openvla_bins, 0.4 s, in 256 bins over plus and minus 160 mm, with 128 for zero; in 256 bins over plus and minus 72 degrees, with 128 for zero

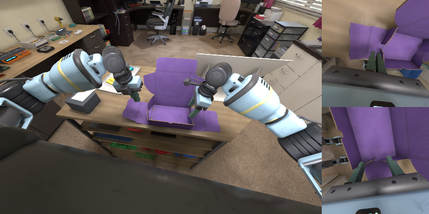R 151 14 530, -24 60 76, 14 -75 64, 64. L -118 -39 528, 20 59 78, 97 -1 -25, 4. Base. Head 12 51. Camera 504, 0 -63 -77

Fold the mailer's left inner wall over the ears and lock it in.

128 128 128 128 128 128 158 51 136 158 119 149 111 0 128 128 128 128 128
